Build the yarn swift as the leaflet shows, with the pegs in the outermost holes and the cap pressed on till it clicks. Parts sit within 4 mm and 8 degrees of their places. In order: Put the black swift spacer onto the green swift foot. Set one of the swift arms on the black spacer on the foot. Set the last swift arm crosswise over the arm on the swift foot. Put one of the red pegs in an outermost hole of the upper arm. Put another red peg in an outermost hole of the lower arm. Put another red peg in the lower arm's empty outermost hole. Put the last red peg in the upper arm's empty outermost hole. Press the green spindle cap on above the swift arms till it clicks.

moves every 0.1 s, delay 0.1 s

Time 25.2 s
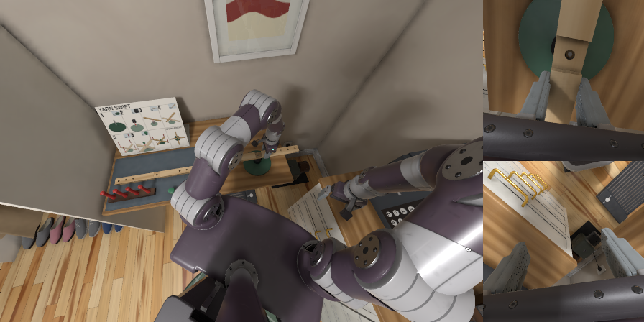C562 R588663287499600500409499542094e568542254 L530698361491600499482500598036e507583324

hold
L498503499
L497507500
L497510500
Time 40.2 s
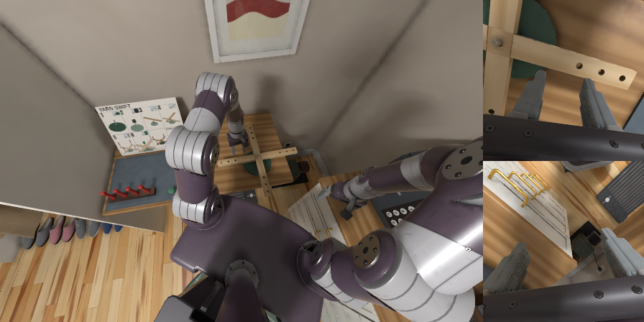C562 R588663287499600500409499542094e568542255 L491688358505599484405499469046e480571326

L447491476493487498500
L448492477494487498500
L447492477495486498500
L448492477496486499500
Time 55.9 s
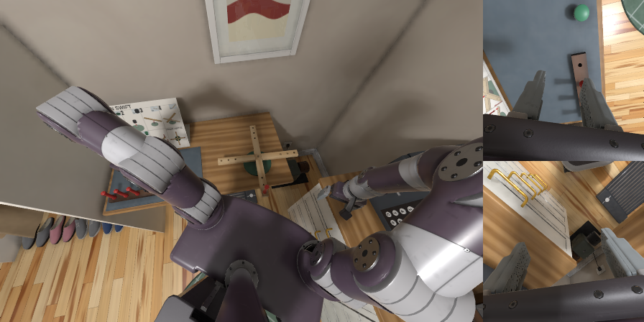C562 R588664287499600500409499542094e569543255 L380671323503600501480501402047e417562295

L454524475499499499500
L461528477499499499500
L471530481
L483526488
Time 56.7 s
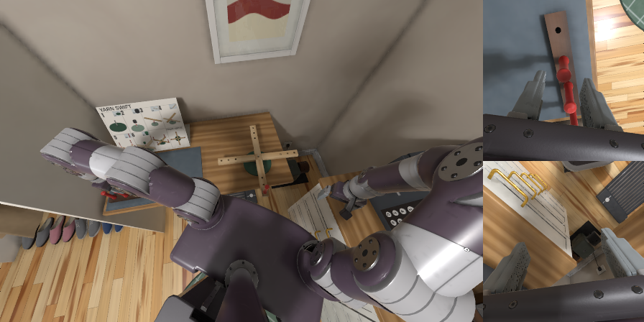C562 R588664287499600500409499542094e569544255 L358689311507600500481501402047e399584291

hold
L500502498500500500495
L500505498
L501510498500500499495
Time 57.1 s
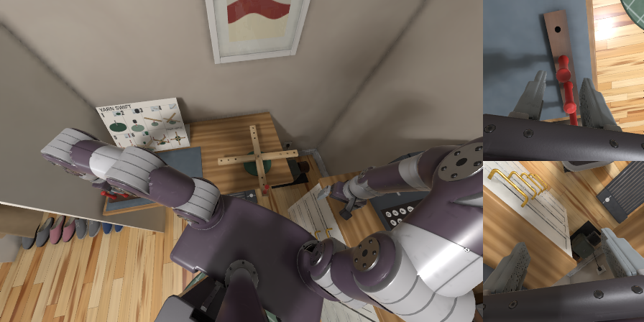C562 R588664287499600500409499542094e569543255 L357689311506600499481501402045e399584291

L502517498
L502521498499500500500
L501522498
L501521498
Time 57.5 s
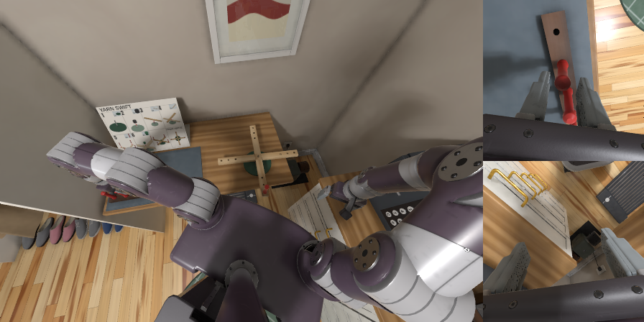C562 R588664287499600500409499542094e569544255 L358696311507600499481500402037e397588292

L501517498
L501511499
L501506499
hold
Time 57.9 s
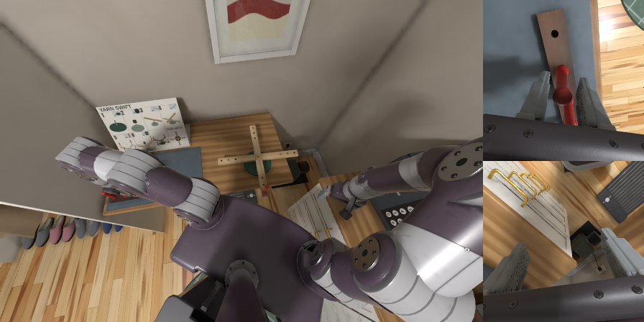C562 R588664287499600500409499542094e569543255 L359703311507600498481500402037e396593292

hold
L499500498501500500464
hold
L500501499500500500500
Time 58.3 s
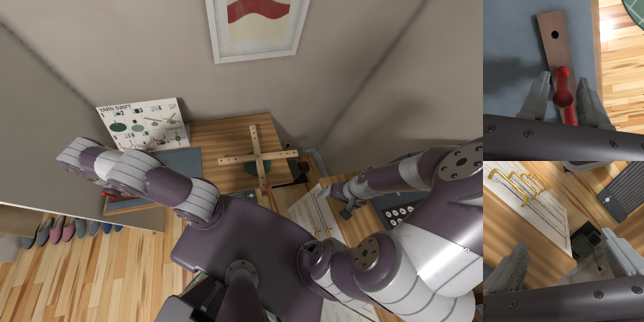C562 R588664287499600500409499542094e569544255 L359703311507600499481500402026e396594292

L500501499
hold
hold
hold
hold
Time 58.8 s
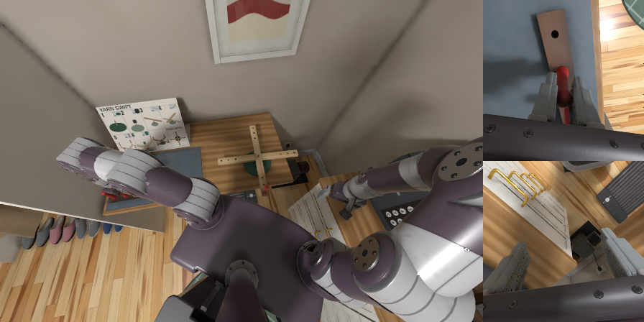C562 R588664287499600500409499542094e569544255 L359703311507600499481500402021e396594292

L501501498
hold
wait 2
L500494499
L501486499
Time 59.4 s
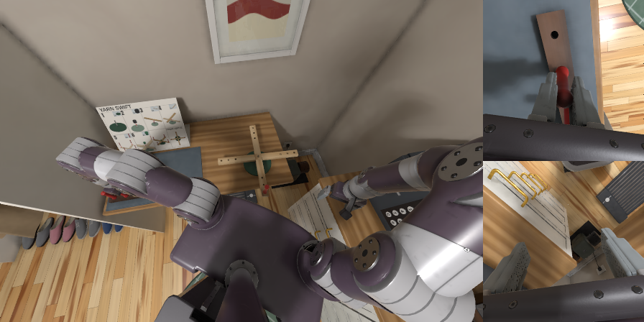C562 R588664287499600500409499542094e569544255 L359703311507600499481500402021e396594292

L503479500
L509476501500501499500
L521474505500505499500
L534475510500508498500
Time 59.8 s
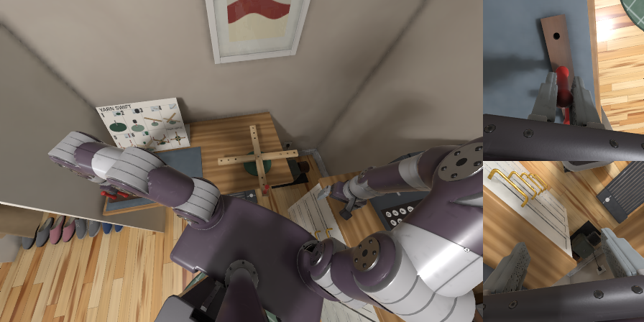C562 R588664287499600500409499542094e569544255 L360695311507600499481500402021e399586292

L543479514499510497500
L548483515499511495500
L550485515499512495500
L550487515499513495500
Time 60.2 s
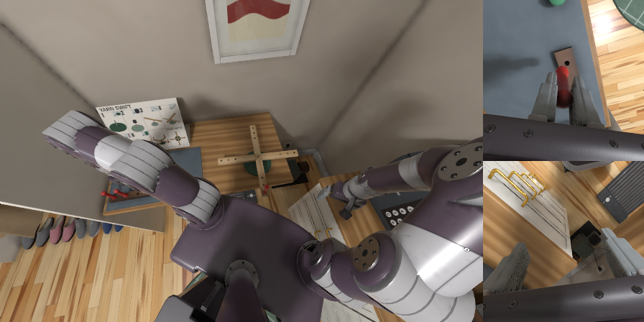C562 R588664287499600500409499542094e569544255 L377686317509600496468500405021e408573296

L551488515498513495500
L551488515498513496500
L551489515499513496500
L551490516500514497500
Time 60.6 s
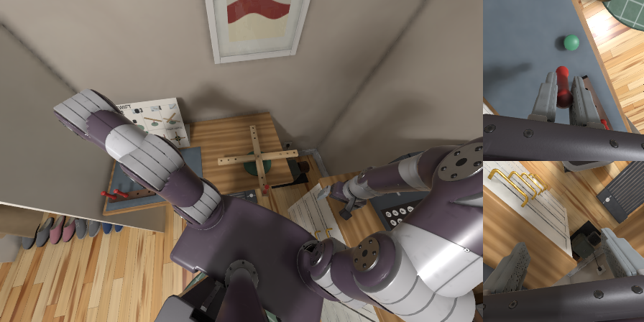C562 R588664287499600500409499542094e569543255 L398680324513599491451499413021e420565301

L550491516500514498500
L550492516500514499500
L550492516501514499500
L550493516502513500500
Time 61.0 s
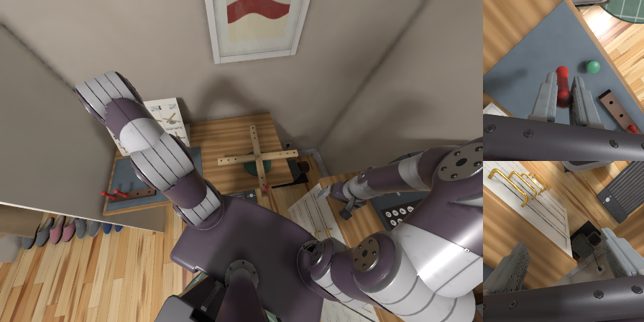C562 R588664287499600500409499542094e569543255 L419676331512598488434499425021e433558306

L550495516503513501500
L549496516503513501500
L550498516503513500500
L550500517504512500500
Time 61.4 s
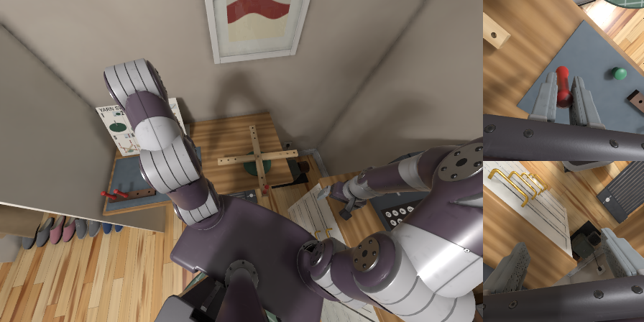C562 R588664287499600500409499542094e568543255 L440673339507599488421498439021e447554309

L550504517504511500500
L549509516503511500500
L542515513502509500500
L532519509502506499500
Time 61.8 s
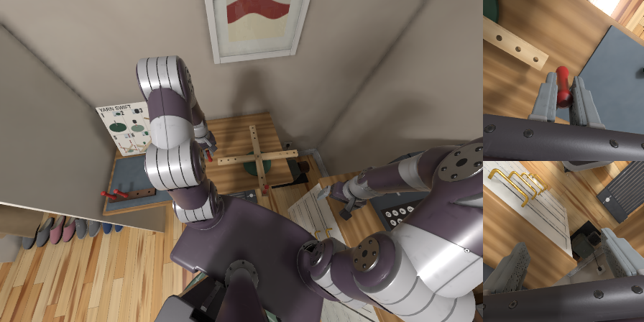C562 R588664287499600500409499542094e568543255 L461675346503600491411499454021e460555313

L519519505
L508516501501501499500
L502510499
hold
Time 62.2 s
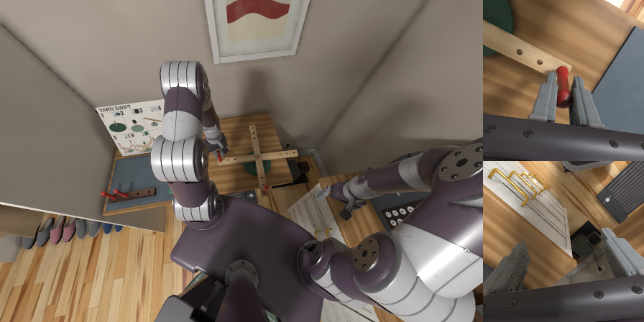C562 R588664287499600500409499542094e568543254 L470682349503600492409499459021e465560319

hold
hold
L499502502
L498505505
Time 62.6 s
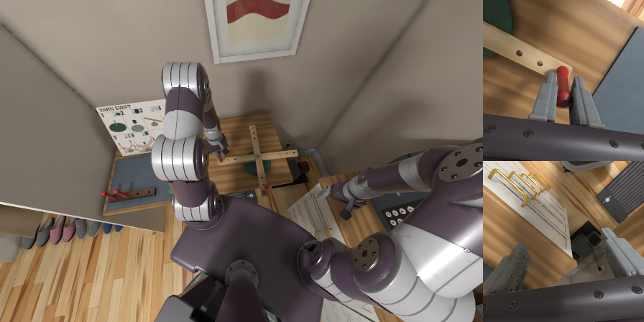C562 R588664287499600500409499542094e568543255 L470683349503600493409500459021e465561319

L498506506
L498506505
L499507502
L500508500
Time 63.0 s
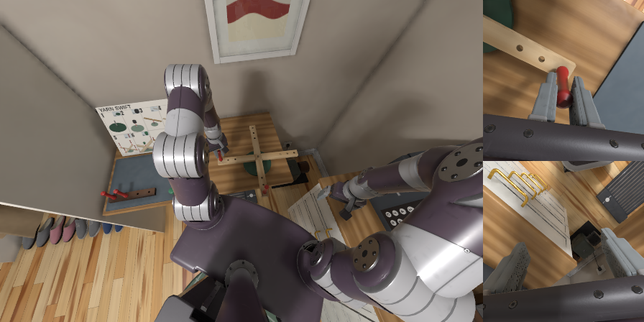C562 R588664287499600500409499542094e568543254 L469685352503600492409499459021e465563322

L499506498
L498504498
L498505498500500500500
L500506498
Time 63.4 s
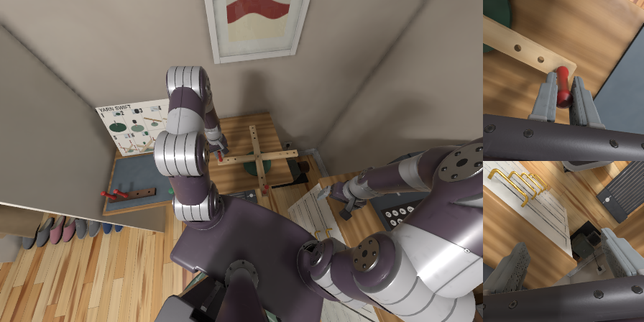C562 R588664287499600500409499542094e568543254 L469688352503600492409500458021e465565323

L500506499
L500506499
L499504498
hold
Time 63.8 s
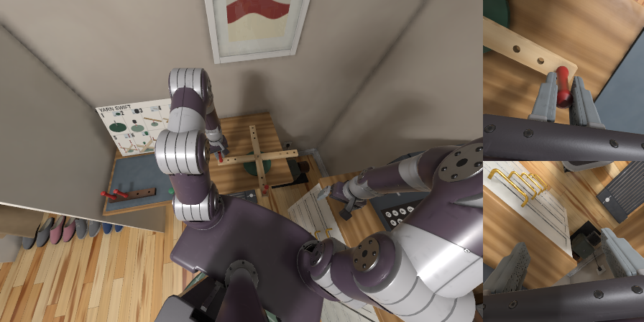C562 R588664287499600500409499542094e568543254 L469690353503600492409499459021e465567325

hold
hold
hold
hold
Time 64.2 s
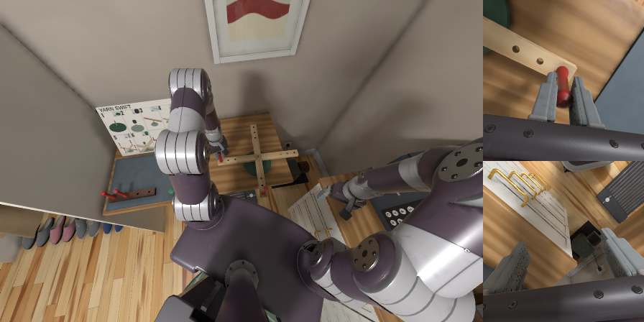C562 R588664287499600500409499542094e568543255 L469690352503600492409499458021e465567325

hold
hold
hold
hold
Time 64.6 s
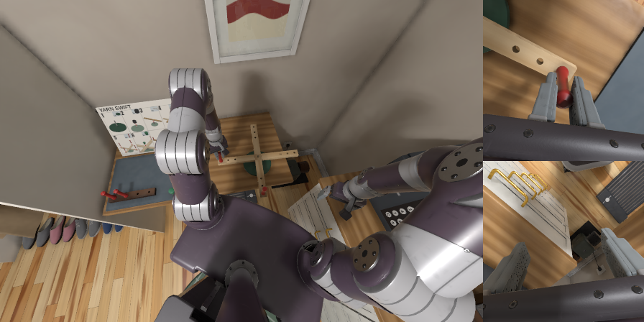C562 R588664287499600500409499542094e568543254 L469690352503600492409499459021e465567325

hold
hold
hold
hold
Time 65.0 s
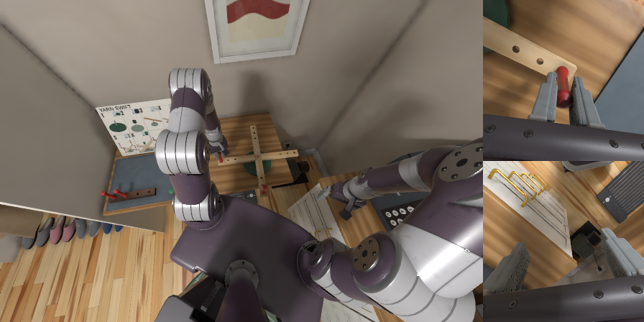C562 R588664287499600500409499542094e568543254 L469690352503600492409499459021e465567325

hold
hold
hold
hold
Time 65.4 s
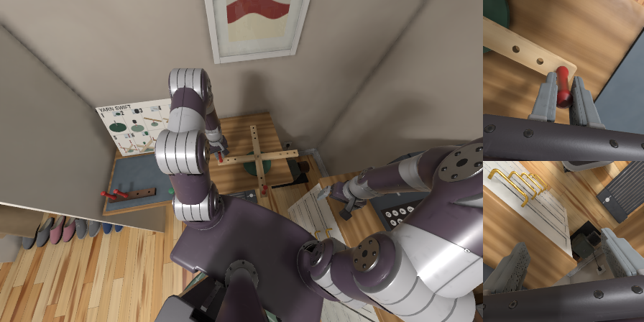C562 R588664287499600500409499542094e568543255 L469690352503600492409499459021e465567325

L500500498500500500523
hold
hold
L499501498
hold
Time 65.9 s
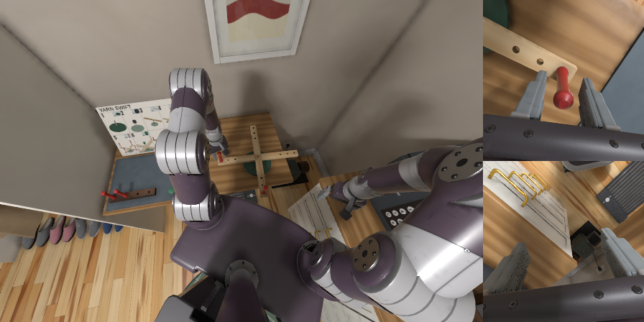C562 R588664287499600500409499542094e568543254 L469690352502600492409499459044e465567325

hold
hold
hold
hold
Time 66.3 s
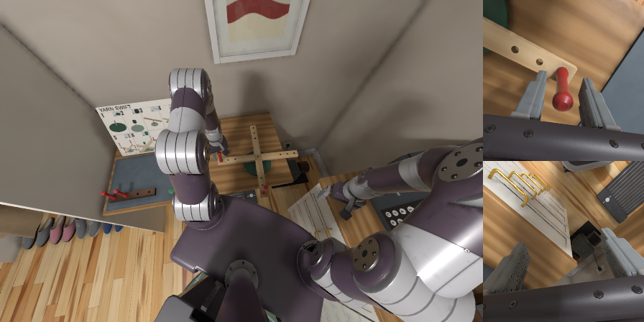C562 R588664287499600500409499542094e568543254 L469690352502600492409499459044e465567325

hold
hold
L500499498
L500492498
L499484498
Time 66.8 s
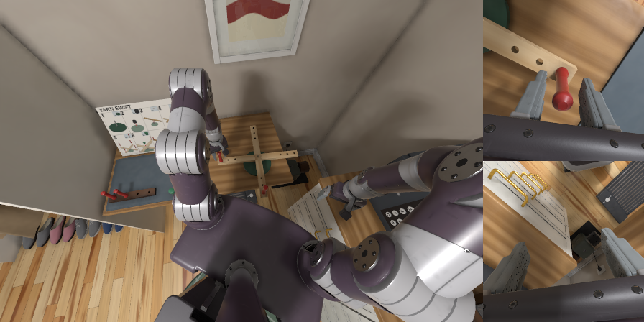C562 R588664287499600500409499542094e568543254 L469690352502600492409499458044e465567325

L497473497501499500500
L493464497501498500500
L480462494500496500500
L467467490499495499500
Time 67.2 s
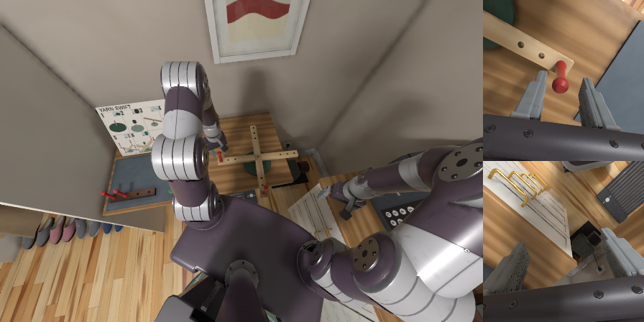C562 R588664287499600500409499542094e568543254 L468679352502600494410499457044e465559318

L455479485498495499500
L449489482498494499503
L446496481497493499500
L447500479497494499500
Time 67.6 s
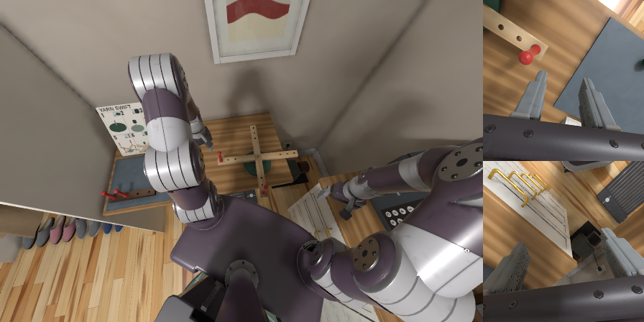C562 R588664287499600500409499542094e568543255 L452669347505600493413500450047e455552310

L447502478497494500500
L446503477498493500500
L447504477499493500500
L447505476499493501500
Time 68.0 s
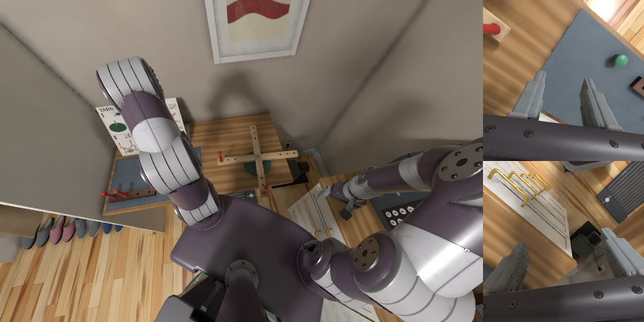C562 R588664287499600500409499542094e569543255 L433669340507599490418500443047e443553306

L448505476500493502500
L447505476501493503500
L447505476503493504500
L448506477504493505500
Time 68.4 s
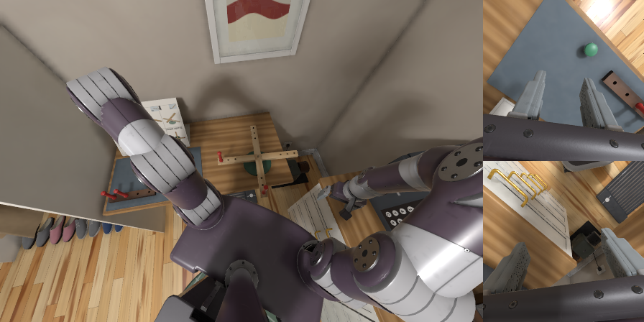C562 R588664287499600500409499542094e569543255 L409671330508599492425501433047e431556302

L448506477504493506500
L447506478505493506500
L447507477505493507500
L446508477506493508500
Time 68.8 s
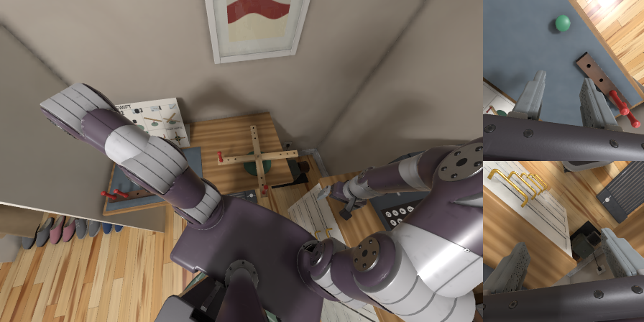C562 R588664287499600500409499542094e569543255 L387673322502600500433501426047e420560295

L447509478506494508500
L447511479505494508500
L448514480504494507500
L449518482504494507500
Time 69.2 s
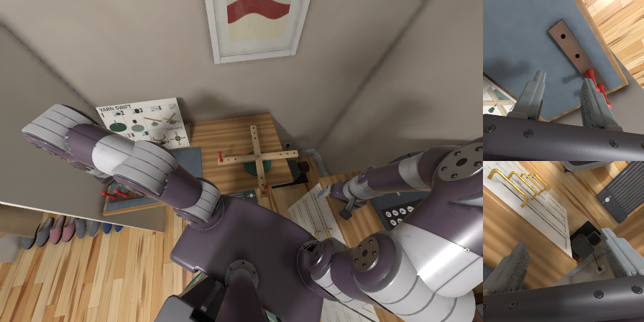C562 R588664287499600500409499542094e569543255 L365676314491599508440501420047e410566289

L456522486503495506500
L466524490502496504500
L479522494501497503500
L490518497500498502500
